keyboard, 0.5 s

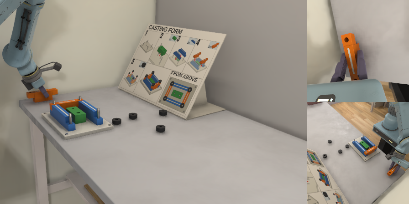R -398 359 1141, 26 85 46, 60 22 -76, 24. Camera 390, 1 31 95, 100 -4 0

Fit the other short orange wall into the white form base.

> d15 r1 s11 x24
